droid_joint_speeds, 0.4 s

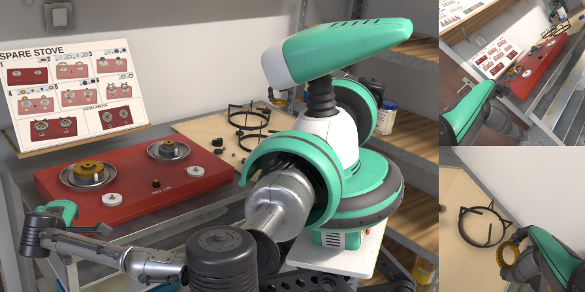R joints 131 103 -110 68 96 -61 -27, 399 -731 96, 1 -1 -100, 98 -20 1, 58, tips 15 10 124, 24 83 126, 6 83 125, -10 42 56, -22 42 51. L joints 59 98 -56 99 154 -53 -80, 478 381 121, 23 -32 -92, -52 76 -39, 90, tips 15 6 125, 21 -99 126, 4 -99 125, -12 -100 122, -28 -99 104. Torso joints 180. Base. Camera -115 938 729, 38 -81 -44, -89 -44 5

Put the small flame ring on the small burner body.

[-0.16, 0.16, 0.27, 0.89, -0.35, -0.10, 0.71, 0.55, 0.000, 0.000, 0.000, 0.000, 0.000, 0.000, 0.000, 0.000, 0.000, 0.000, 0.000, 0.000, 0.000, 0.000, 0.000, 0.00, 0.00, 0.00, 0.00, 0.00, 0.00, 0.00, 0.06, 0.000, 0.000, 0.000, 0.000, 0.000, 0.000, 0.000, 0.000, 0.000, 0.000, 0.000, 0.000, 0.000, 0.000, 0.000, 0.000, 0.000, 0.000, 0.000]
